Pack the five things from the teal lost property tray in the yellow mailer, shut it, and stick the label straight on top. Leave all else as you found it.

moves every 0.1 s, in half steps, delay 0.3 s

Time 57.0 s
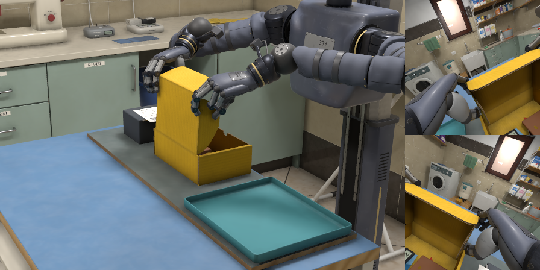C520 R476621667492588454424464445040t514522624i521578625m504577625r488575622l473578609e483617778 L504621622455588514583536542037t514477624i523424625m507426624r490460559l479460554e616590585

R520516513501498494500t502500500l500497500 L523516512505502497500t502503501i500501500r500500503l500501502
R522518515503498492500t502499500m500499500r500498500l500498500 L524516514505502495500m500499501l501501503
R522522515506496489500i500498500 L526522514507504491500t502500500i500502500m500501501r500500503
R522526517508494485500t501498501l500499500 L526526512510506487500t502500500l500500502
R523528520509492481500 L529530510513508484500r500500502
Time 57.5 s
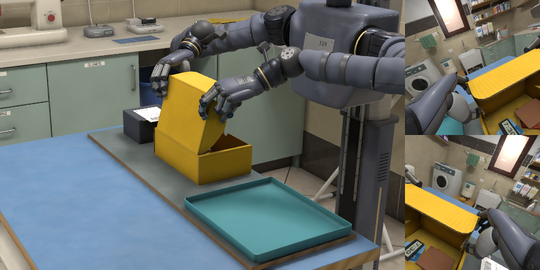C520 R482626671498589455424469443038t514522623i521577625m504574625r488570622l472573609e484618781 L509625625459589518585531542040t513479624i523424626m507424625r490459562l479460556e620590585

R521528519509492481500 L527530510513508482500l500500501
R516526517509494483500t502500500i500499500m500499500 L521524507511506483500
R509520509508496489500 L514518504506504489500t501500500r500500501l501500501
R505512505505498495500t502500500 L506512503503502492500
hold
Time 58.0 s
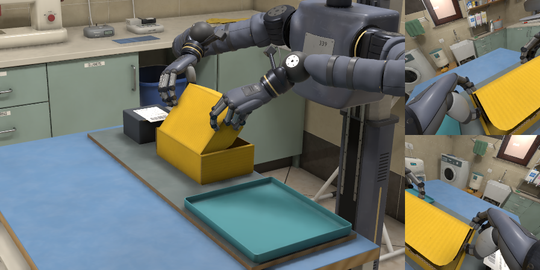C520 R487633675514591462424485436041t513520624i521576625m504575625r488570622l472572609e486619785 L516632628472591529591515538040t514480624i524426626m507424626r490459564l479460558e624591585

L500504500t502500500
hold
L502502500
Rt502499500i500501500m500501500r500502500l500503500 L511496496t502505500i500495500m499497500r500501501l500500501
Rt502496500i500503500m500504500r500507500l500507500 L520486491498496498500t502514500i500486500m499488500
Rt502494500i500504500m500506500r500510500l500509500 L525468496491488493500t501520500i500481500m500482500
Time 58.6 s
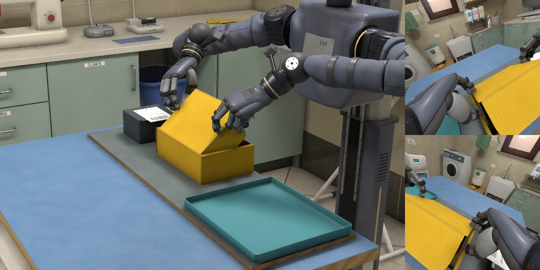C520 R488634676515592463425487436041t513519624i521576625m504574625r488570622l472572609e486619786 L517633628474592530592513538040t513480624i523426626m507424626r490459565l479460558e624591585

Rr500508500l500507500 L525456506484480487500t500516500i500484500
R500500500t502495500l500504500 L515456519480476483500
Rt502496500i499501500l500502500 L502462529478476483500e424444509
L483474544478484487500t500501500
L468488554477494488500
